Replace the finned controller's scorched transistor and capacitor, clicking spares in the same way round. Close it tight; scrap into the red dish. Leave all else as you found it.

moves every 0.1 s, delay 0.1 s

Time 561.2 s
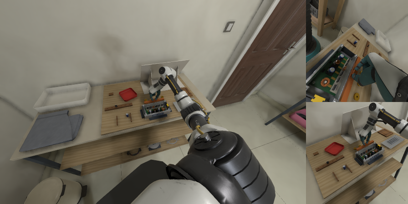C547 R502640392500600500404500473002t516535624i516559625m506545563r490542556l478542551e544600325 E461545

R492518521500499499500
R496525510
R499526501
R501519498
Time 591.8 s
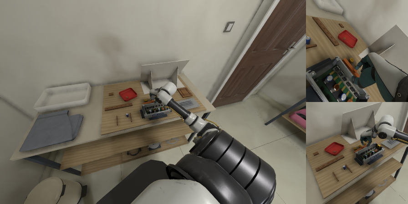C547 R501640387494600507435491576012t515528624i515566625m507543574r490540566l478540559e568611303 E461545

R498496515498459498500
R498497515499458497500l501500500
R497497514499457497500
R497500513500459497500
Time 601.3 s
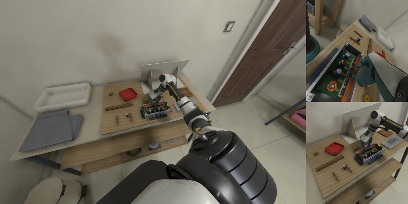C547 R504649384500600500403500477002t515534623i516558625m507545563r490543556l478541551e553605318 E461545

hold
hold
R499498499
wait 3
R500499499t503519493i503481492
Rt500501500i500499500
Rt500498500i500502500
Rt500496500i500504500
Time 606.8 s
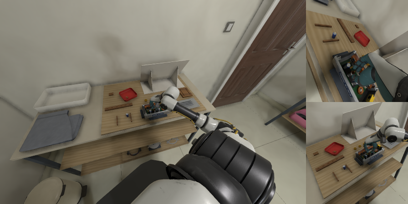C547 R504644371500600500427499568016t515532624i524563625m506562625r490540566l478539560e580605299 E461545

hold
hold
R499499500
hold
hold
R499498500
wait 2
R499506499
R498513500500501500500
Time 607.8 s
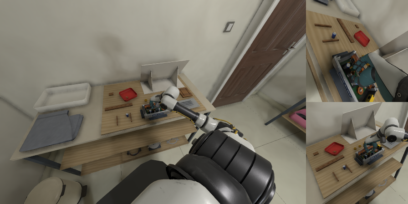C547 R504644371500600500427499568017t515530624i524563625m506563625r490540566l478539560e579605299 E461545

R498516500
R499513500
R499507499500500499500
R500502499
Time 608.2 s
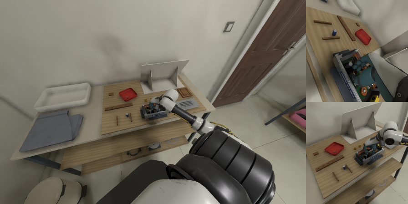C547 R504650371499600500428499569018t515530624i524563625m506563625r490540566l478539560e576610296 E461545

hold
R500498499500500500500
hold
hold
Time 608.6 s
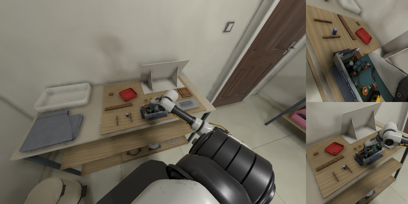C547 R504651371500600500428500569018t515530624i524563625m506563625r490540566l478539560e575611296 E461545

Rt500502500i500499500m500498500
R499499500t501513496i499494498m500493497r500500498l500500498
Rt500503499i500498499m500498499r500500499l500500499
Rt501513496i499494498m500494497r500500498l501500498
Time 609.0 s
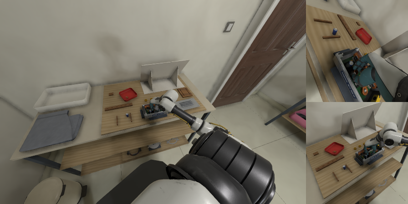C547 R504651371500600500428500569012t515534623i524561625m506561625r490540565l478539559e575611296 E461545

Rt502522491i498489496m499489495r500500497l501501497
Rt503527489i498487496m499487494
R499499499t504528488i498487495m499487494r500500497l501500498
Ri498486495m500486494r500500497l500500498
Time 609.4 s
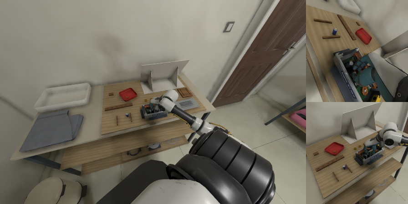C547 R504651371500600500428500569009t515536623i524560624m506560624r490540562l479540556e575611296 E461545

Rt504529486i497485494m500485493l500500498
Rt503528487r500500497l500500498
Rt503526488i497486495l500501498
R499499499t503525489i498487495m498486493r500501498l500501498
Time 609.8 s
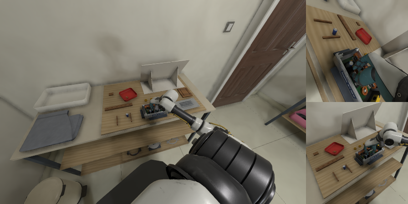C547 R504651371500600500428500569009t515536623i524559625m507560625r490540559l479540553e575611296 E461545

R499496499t503524490i498488496m498487494r500501498
R499492500t503522491l500501499
R499487500t502521492i497489496m500488495r499501499l500501499
R499484500t502519492i498490496m500489495
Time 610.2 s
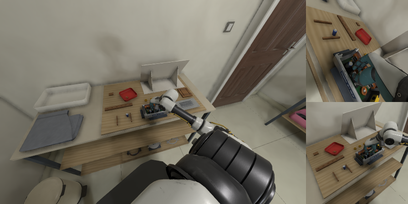C547 R504649371500600500428500569008t515536623i524559625m506560625r490541557l478541552e576610296 E461545

R499481499r499501499
R499480499t502518493i498491496m500490495r500502499
R500485499
Rt502519493
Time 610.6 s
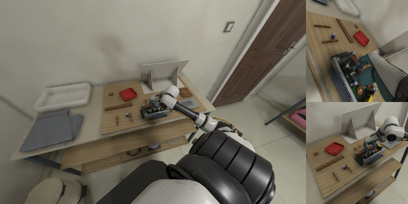C547 R504642371500600500428500569009t515536623i524559624m506560625r490543556l478542551e579605299 E461545

Rt502521491i498489496m499488494
Rt502523491i498488496
Rt502523490
R496493502m500487494
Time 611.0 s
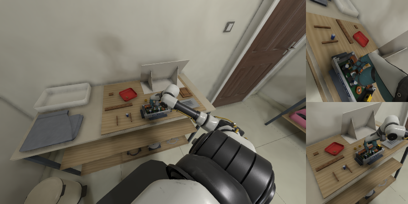C547 R504642371500600500428500569009t515536623i524559625m506560625r490543556l478542551e580603300 E461545

R492484506501500501500
R484481515502502502500t502522491i497489496m499488495
R473488525504503504500t502521492
R462495534505503505500t502519492i497490496m499489495
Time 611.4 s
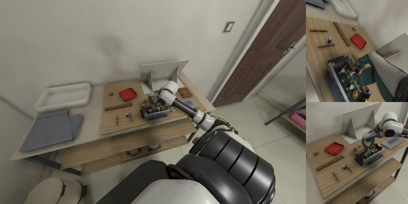C547 R500637375498600502429497570009t515536623i524559625m506560625r490543556l478542551e576606302 E461545

R457499537506503505500
R456499539507504505500
R456499539507504506500
R457498539507504506500t502520492
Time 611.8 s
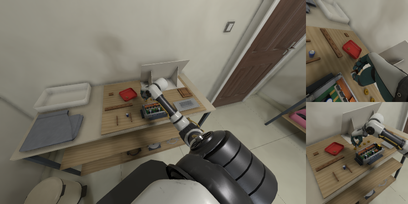C547 R484636391491599509433487573009t515536623i523559625m506560625r490543556l478542551e548619305 E461545

R457499539507505505500
R457499539508505505500
R457499539508504505500
R459501537508504505500
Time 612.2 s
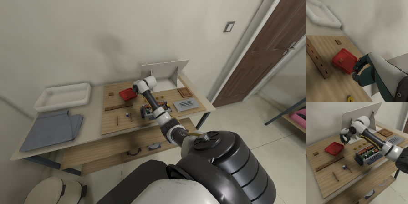C547 R466637407484597518438476575009t515536623i523559625m506560625r490543556l478542551e524617310 E461545

R463505534507504505500
R472511526506503504500
R485517514
R496518504
